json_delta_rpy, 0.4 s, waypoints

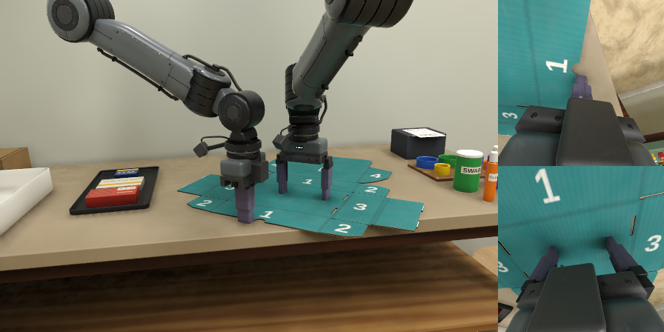R 286 -29 15, 1 0 -100, -2 -100 0, 94. L 110 28 13, -2 0 -100, -100 3 2, 0. Base. Camera -501 -320 317, 84 46 -28, 47 -88 -4

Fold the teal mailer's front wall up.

{"right": {"position": {"x": -4.7, "y": -1.9, "z": -10.8}, "rotation": {"roll": 0.1, "pitch": 0.5, "yaw": -0.1}}, "left": {"position": {"x": 10.6, "y": 0.2, "z": 26.4}, "rotation": {"roll": -0.3, "pitch": -0.8, "yaw": 0.3}}}
